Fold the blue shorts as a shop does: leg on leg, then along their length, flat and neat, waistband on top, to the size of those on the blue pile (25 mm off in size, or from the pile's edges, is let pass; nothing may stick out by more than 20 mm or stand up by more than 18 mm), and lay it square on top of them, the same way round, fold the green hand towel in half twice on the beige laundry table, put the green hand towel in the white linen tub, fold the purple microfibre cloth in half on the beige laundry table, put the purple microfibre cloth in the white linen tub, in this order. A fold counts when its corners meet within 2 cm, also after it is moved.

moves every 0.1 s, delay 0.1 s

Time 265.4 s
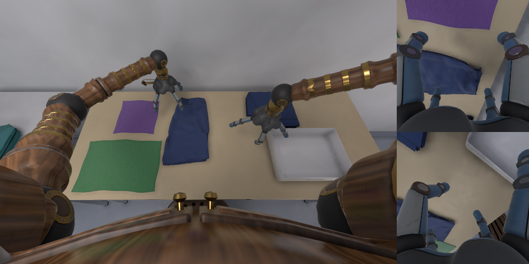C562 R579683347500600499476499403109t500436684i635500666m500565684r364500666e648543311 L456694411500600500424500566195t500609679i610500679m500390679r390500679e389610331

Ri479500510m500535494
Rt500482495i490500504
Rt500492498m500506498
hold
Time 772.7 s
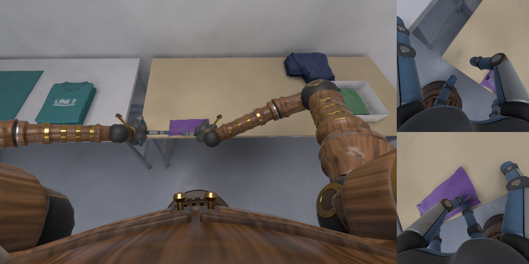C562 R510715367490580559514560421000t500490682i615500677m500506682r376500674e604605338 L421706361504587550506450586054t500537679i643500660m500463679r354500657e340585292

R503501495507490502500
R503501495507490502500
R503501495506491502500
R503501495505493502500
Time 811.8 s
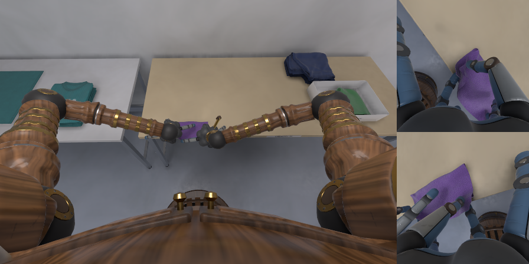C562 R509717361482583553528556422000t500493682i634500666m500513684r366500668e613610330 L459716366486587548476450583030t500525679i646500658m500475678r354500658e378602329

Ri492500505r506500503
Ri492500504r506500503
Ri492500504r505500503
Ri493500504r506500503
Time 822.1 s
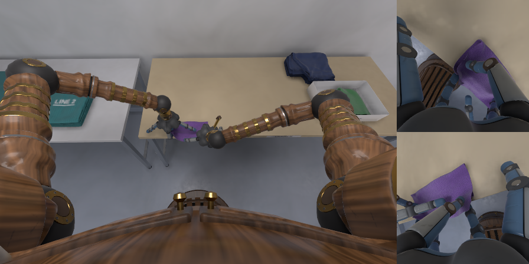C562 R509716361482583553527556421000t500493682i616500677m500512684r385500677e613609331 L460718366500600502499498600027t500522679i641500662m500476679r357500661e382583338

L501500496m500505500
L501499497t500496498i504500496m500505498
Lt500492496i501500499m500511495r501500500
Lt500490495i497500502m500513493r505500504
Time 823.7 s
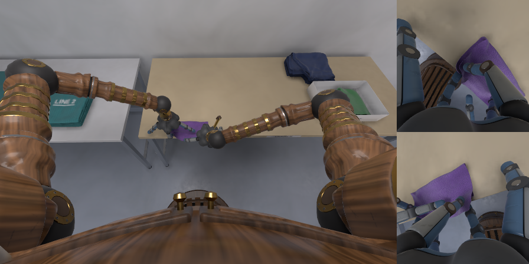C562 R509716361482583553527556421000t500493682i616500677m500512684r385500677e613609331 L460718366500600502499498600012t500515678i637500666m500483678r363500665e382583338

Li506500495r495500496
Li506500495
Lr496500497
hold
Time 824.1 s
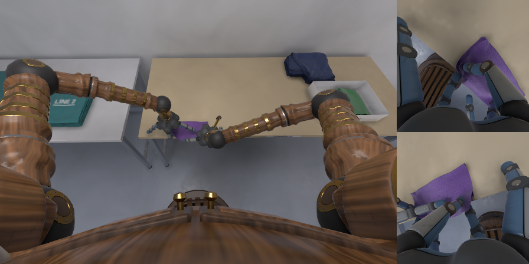C562 R509716361482583553527556421000t500493682i616500677m500512684r385500677e613609331 L460718366500600502499498600012t500515678i641500662m500483679r358500661e382583338

R500498499 Lt500501501
R500496499 L500499499500498500500i502500498
R499494499499500500500 L500499499500497500500
R499493499498501500500 L500499499500497500500t500499500
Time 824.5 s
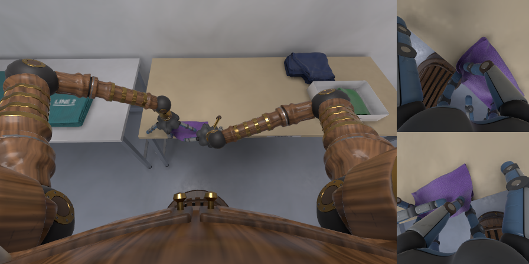C562 R509715361482583552527555421000t500493682i616500677m500512684r385500677e613609331 L460718366500600501497499600013t500516679i641500662m500483679r356500660e382583338

R499492499e499497502 L500499499500496500500i503500497
R499491498499501499500e499497502 L500499499500496500500
R498490499498501499500e498495504 L501499499500496500500
R498490499498501499500 L501500499500495500500
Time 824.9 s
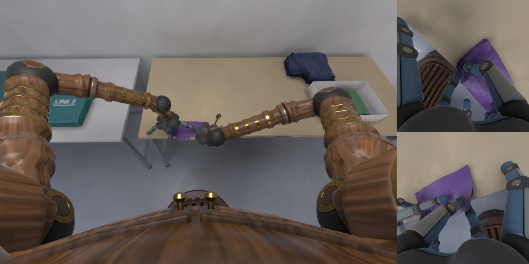C562 R508712361484585551527553420000t500493682i616500677m500512684r385500677e613608332 L460718366500600501491499600012t500515679i640500663m500483679r356500660e381584338

R499490499 L500500499500495500500
R499490499499501500500 L500499499500496500500
R498491499498501500500 L500499498500496500500
R499493498 L500499498500497500500
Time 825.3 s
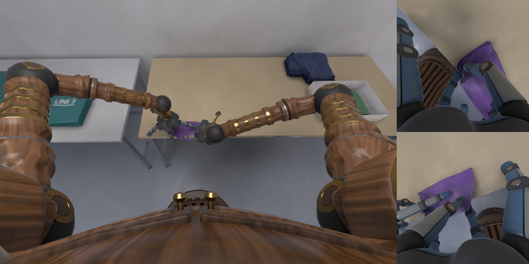C562 R508708361485586549526551418000t500493682i616500677m500512684r385500677e613605333 L460718366500600501484499599012t500514679i639500663m500483679r356500660e381584337

R499495499499500499500 L500499499500498500500
hold
hold
hold
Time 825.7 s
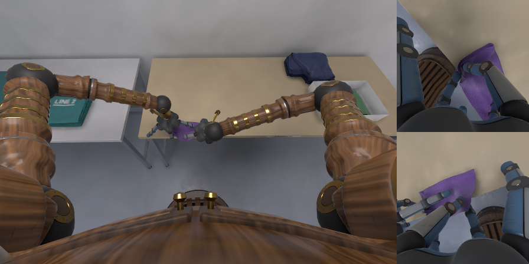C562 R507706361486587547526550417000t500493682i616500677m500512684r385500677e612603335 L460718366500600501481499598012t500514679i639500663m500483679r356500660e381585337

hold
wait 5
R501501499498500499500
R501503500495500499500
R500504501493500498500
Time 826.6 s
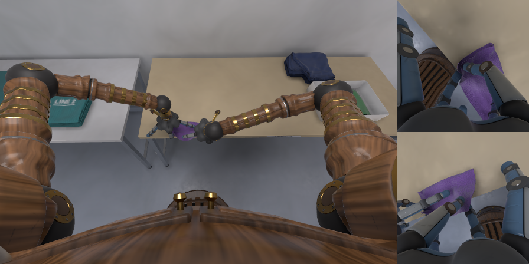C562 R508707361487588545526547416000t500493682i616500677m500512684r385500677e612603335 L460717366500600501481499598012t500514679i639500663m500483679r356500660e380585337

R500505501492499497500
R500506501491499497500
R499506500490499497500
R500506501490499497500
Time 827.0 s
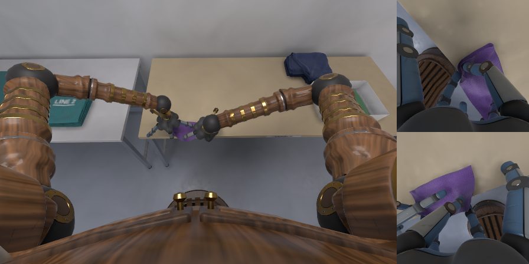C562 R508710361490594534529535411000t500493682i616500677m500512684r385500677e609599338 L460717366500600501481499598012t500514679i639500663m500483679r356500660e381585337

R500507501490500497500
R500507501490500496500
R500507502490499496500
R500506502491499497500
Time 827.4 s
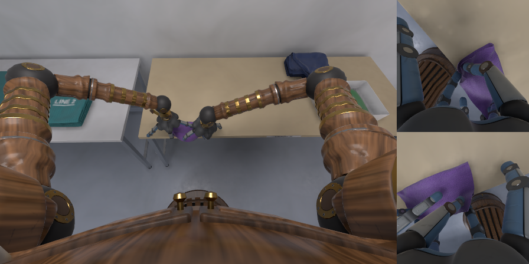C562 R508713361494598519531520407000t500493682i616500677m500512684r385500677e604596342 L460717366500600501481499598012t500514679i639500663m500483679r356500660e380585337

R501505501491499497500
R501505500492499498500
R500504500494500498500m500469482r499500500
Rt500515491i508500496m500476486r492500496
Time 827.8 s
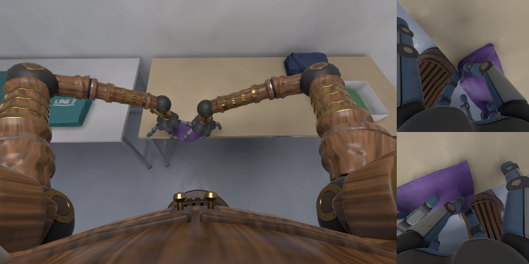C562 R508716362498600506533507406000t500493682i616500677m500512684r385500677e599594345 L460717365500600501481499598012t500514679i639500663m500483679r356500660e381585337

Rt500501497i517500491m500490492r480500489
Rt500495497i523500486m500500495r478500487
Rt500493498m500502495r481500487
Rt500494497i513500490r488500490
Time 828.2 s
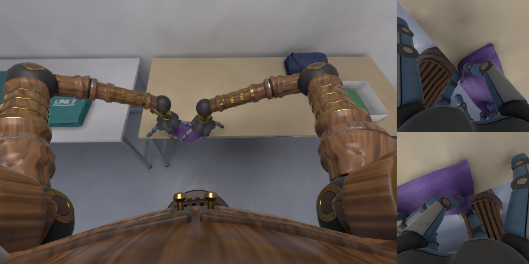C562 R508716362499600505533505406001t500490680i635500666m500511680r364500666e598594345 L460717365500600501481499598012t500514679i639500663m500483679r356500660e381585337

Rt500498499i509500493r493500493
Rm500501501r496500496
Rt500498501m500503501
Rt500498500
hold
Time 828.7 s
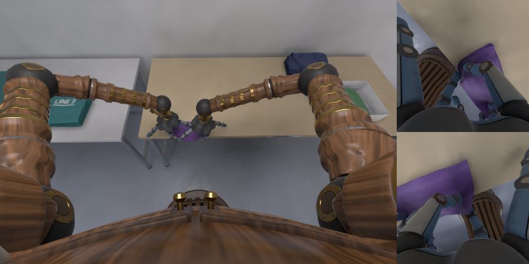C562 R508717362499600505532505406009t500485679i646500657m500514679r355500657e598594345 L460717365500600501481499598012t500514679i639500663m500483679r356500660e381585337

hold
hold
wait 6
R501498499503500501500
R501496498505500502500
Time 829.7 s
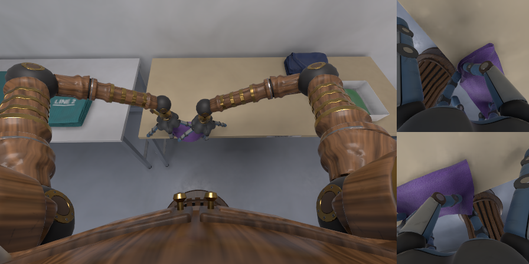C562 R508716362499600505533506406012t500484679i646500657m500516679r354500657e598594345 L460717365500600501481499598012t500514679i639500663m500483679r356500660e381585337

R500494498
R500493498m500499500
R500493498t500503498i499500501m500495497r501500502
R501494498501500500500t500502500i499500500m500498500r499500500
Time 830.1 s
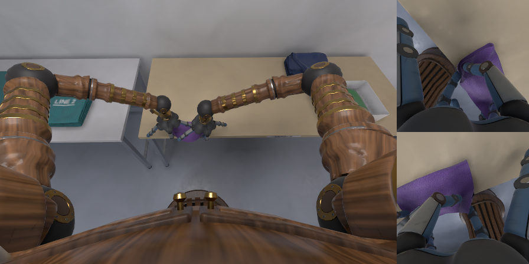C562 R508714362497600509532510406011t500484678i646500657m500515679r354500657e600593345 L460717366500600501481499598012t500514679i639500663m500483679r356500660e380585337

R501495499t500501500m500498499r500500501
R501497498500500500500t500504498i498500502m500492496r503500503
Rt500501501i503500497m500499501r501500500
Rt500501499m500498499r501500500
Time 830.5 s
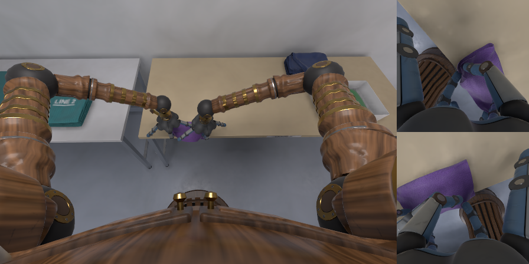C562 R508713361497599510532510406002t500488677i641500662m500509676r355500659e601592345 L460717365500600501481499598012t500514679i639500663m500483679r356500660e381585337

Rt500506497i500500499m500492495r504500503
R500499499t500503501i504500496m500498501r498500498
Rt500501502m500501503r497500498
Rt500500499m500499500r497500498
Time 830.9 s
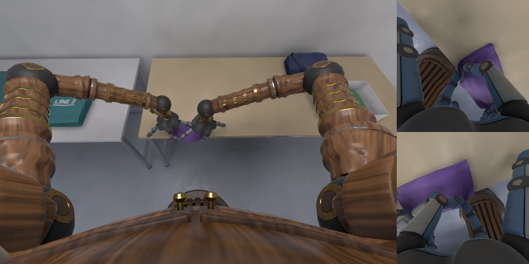C562 R508713361497599510532510406000t500490678i639500663m500509678r356500659e601592345 L460717365500600501481499598012t500514679i639500663m500483679r356500660e381585337

Rt500508495i503500498m500489493r505500504
Rt500513493i498500502m500482488r507500506
Rt500513493i494500505m500482488r508500506
Ri491500507m500482489r508500506
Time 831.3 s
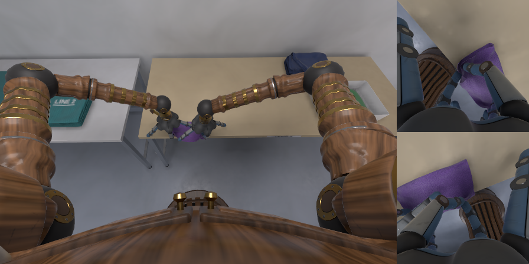C562 R508712361497599510532510406000t500492677i640500663m500507676r359500662e601592345 L460717365500600501481499598012t500514679i639500663m500483679r356500660e381585337

Ri492500506r508500506
Ri494500504r508500505
Rr508500505
Rr508500505
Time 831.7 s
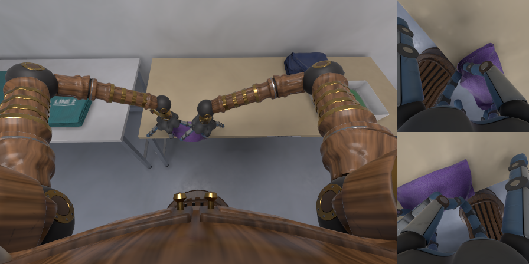C562 R508712361497599510532510406000t500492677i630500670m501506677r370500669e601592345 L460717365500600501481499598012t500514679i639500663m500483679r356500660e381585337

Ri496500502r508500505
Ri495500503r509500505
Ri495500503
Ri495500503r505500502
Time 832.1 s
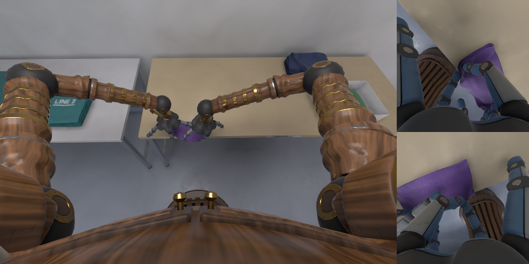C562 R508712361497599510532510406000t500492677i626500673m501506677r380500675e601592345 L460717365500600501481499598012t500514679i639500663m500483679r356500660e381585337

Rr503500501
Rr503500501
hold
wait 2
R501497497500499500500t500511493m499484489 L501499496502498501500e503499502
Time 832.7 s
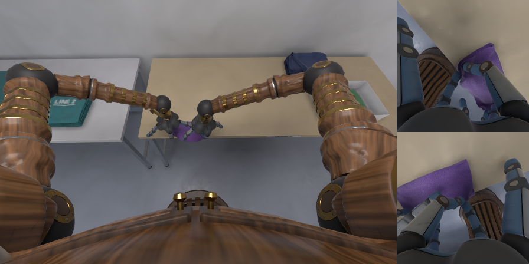C562 R508712361497599510532510406000t500492677i622500675m501506677r384500677e601592345 L460717365500600501481499598012t500514679i639500663m500483679r356500660e381585337

R502495496t500507495i506500496m499489493r492500496 L501499493503497501500
R502495496500499500500t500499499i517500489m499500499r480500489 L500499491503497501500
R502497495500499500500t500496501i517500488m499507502r478500487 L500499490502496501500i505500496
R502497494501499500500t500492501i513500490m500512502r481500487 L500499490503495501500t500501500m500499500
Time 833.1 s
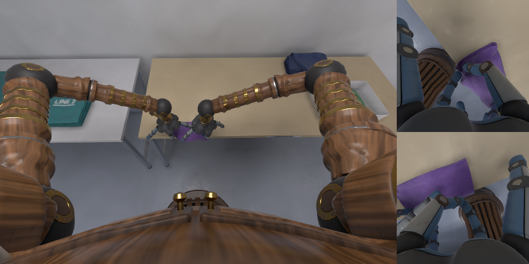C562 R508711360497599510534510406000t500490677i633500668m500507676r371500670e601591345 L460718363499600505477495597012t500514679i640500663m500483679r356500660e380585336

R502497493501499501500t500496501m500507502r487500490 L500499489504495501500t500503500i505500496r499500499
R501498492501499501500t500493501i506500495m500509501 L500499489504495501500t500508500i504500496m500495500r498500498
R501499492502499501500t500497501m500504501 L501499489504494501500t500504500m500498500
R502499491502499501500t500493500m500507500r499500499 L501499489504494502500t500507500m500494500
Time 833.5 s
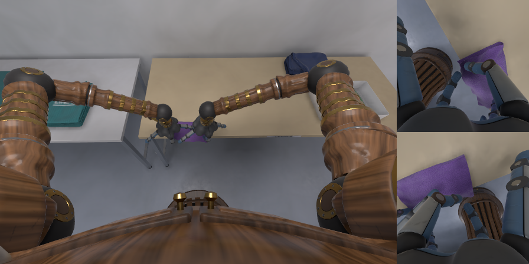C562 R509710357496599511535512407015t500482679i638500665m500517678r354500658e603591344 L459717359497599510469490595020t500520679i644500659m500480678r355500658e378587335

R502499491502500500500t500497500i505500496m500503500 L501499489503494502500t500503500m500497500
R502500492502500500500t500494500i505500496m500506500 L501498488503494501500t500505500m500494500
R501500492502500501500t500497500i505500496m500503500 L500498489503495501500
R502499492t500494500i504500496m500506500 L500497490502497501500t500505500m500495500
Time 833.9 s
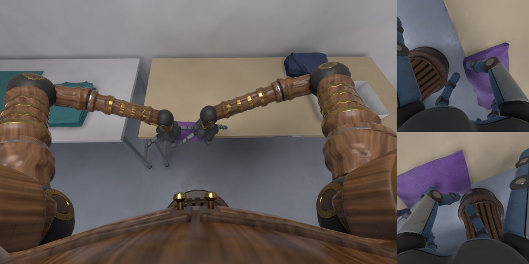C562 R509710354495599514536515408026t500476679i642500661m500523678r354500658e605592343 L459717355494599515461484591030t500525679i646500657m500475678r354500658e377590333

R502499492501500500500t500498500m500503500 L500496492501498501500t500503500
R502499493t500495500m500506500 L501495494t500504500m500496500
R502500494501500500500t500497500m500503501 L500494496t500503500m500496500
R502500494t500495500m500506501 L499492497t500504500m500496500
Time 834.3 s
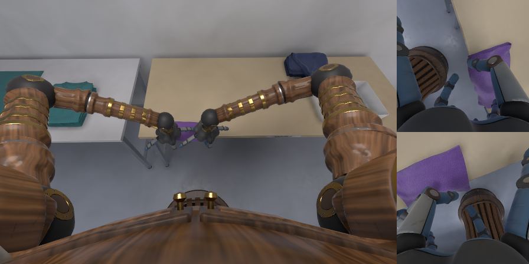C562 R510710351495599516535517408037t500471679i645500658m500528678r354500658e606593342 L459715352493598516459483589040t500530678i646500657m500471678r354500658e376591332

R502500495 L500492498m500497501
R502499497m500503500 L500495498
R501499498 L500498499
hold
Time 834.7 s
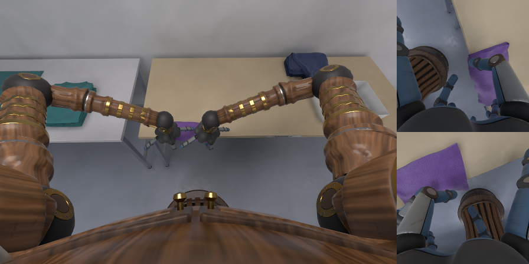C562 R511710350495599516535517408045t500468679i646500658m500533679r354500657e607594342 L459713351493598516459483589046t500533678i646500657m500467679r354500658e375590332

hold
hold
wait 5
R504500498501500501500t500499500m500501500
R508500496502501501500t500497500m500502500
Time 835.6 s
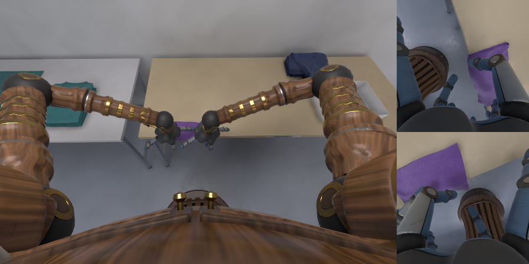C562 R511710350494598516535517408045t500468679i646500658m500533679r354500657e607593342 L459713351493598516459483589046t500533678i646500657m500467679r354500658e376590332

R512500495503501501500m500502500
R514501496504502502500t500498500m500502500
R515502495505502502500t500498500m500503500
R516502495506502502500t500498500
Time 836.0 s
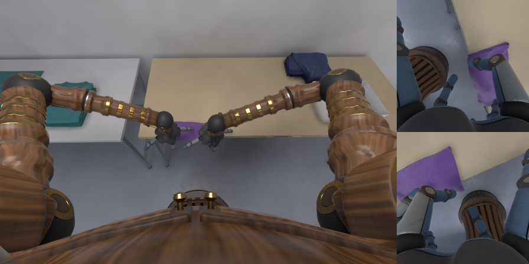C562 R516711349493597521533523408050t500465679i646500658m500535679r354500657e612594338 L459713351493598516459483589046t500533678i646500657m500467679r354500658e375590332

R517503495506502502500t500496500m500504500
R517504496505502502500t500498500m500502500
R517504497505503502500t500496500m500505500
R516504499506503502500t500498500m500503500
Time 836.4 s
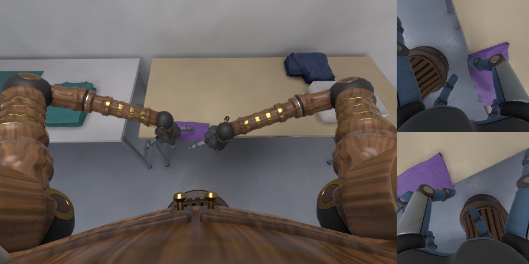C562 R523712347491595530529531410057t500461679i646500658m500538679r354500657e621597332 L459713351493598516459483589046t500533678i646500657m500467679r354500658e375590332

R516505499506503501500t500495500m500505500
R515506499506504501500t500498500m500502500
R513508499505504501500t500495500m500505500
R512508499505504501500t500498500m500502500
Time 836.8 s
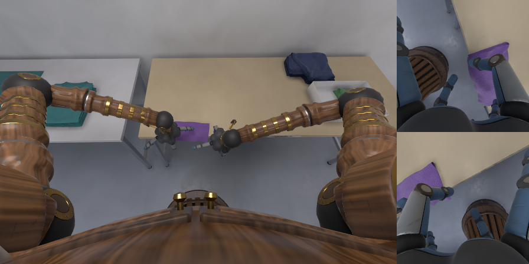C562 R530715347490592538523539411066t500457679i646500658m500543679r354500657e627601325 L459713352493598516459483589046t500533678i646500657m500467679r354500658e375590332

R512507500504503501500t500495500m500505500
R510507500504503501500t500498500m500502500
R508506500503503501500t500496500m500504500
R505505499503502500500
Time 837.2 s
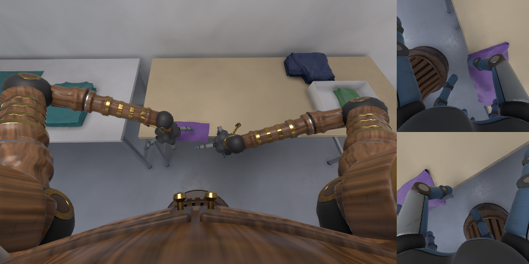C562 R535718348491589544518545413075t500452679i646500658m500547679r354500657e631605319 L459713352493598516459483589046t500533678i646500657m500467679r354500658e375590332

R503502499
hold
hold
hold
R498500500m500501500 L496498500500501500500
